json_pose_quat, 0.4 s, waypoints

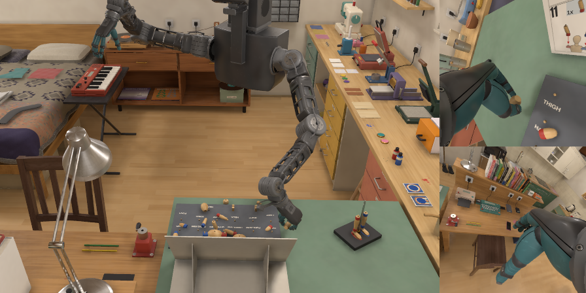R 479 -434 610, 0 0 -100, 100 0 0, 96, tips 15 -12 123, 21 106 124, 4 106 125, -13 107 122. L 526 474 67, -34 -20 -92, 2 -98 21, 10, tips 15 -27 125, 15 -61 126, 7 -44 65, -10 -42 57. Base. Camera 1710 885 1186, -73 -45 -52, -52 85 0
{"right": {"position": [0.479, -0.434, 0.610], "rotation": [0.000, -0.707, -0.707, 0.000], "gripper": 0.096, "thumb": [0.015, -0.012, 0.123], "index": [0.021, 0.106, 0.124], "middle": [0.004, 0.106, 0.125], "ring": [-0.013, 0.107, 0.122]}, "left": {"position": [0.526, 0.474, 0.067], "rotation": [0.106, 0.979, -0.008, -0.173], "gripper": 0.010, "thumb": [0.015, -0.027, 0.125], "index": [0.015, -0.061, 0.126], "middle": [0.007, -0.044, 0.065], "ring": [-0.010, -0.042, 0.057]}, "base": [0.000, 0.000, 0.000]}

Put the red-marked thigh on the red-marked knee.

{"right": {"position": [0.478, -0.434, 0.610]}, "left": {"position": [0.508, 0.513, 0.135], "rotation": [0.187, 0.980, 0.064, 0.021], "gripper": 0.000, "thumb": [0.016, -0.036, 0.123], "index": [0.017, -0.052, 0.124], "middle": [0.007, -0.044, 0.064]}}
